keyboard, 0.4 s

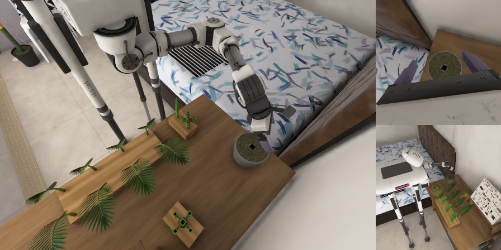R 302 537 295, 54 82 -20, -34 0 -94, 110. Base. Camera 754, 1 85 52, 100 -2 0

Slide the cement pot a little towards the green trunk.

> d9 f56 s5
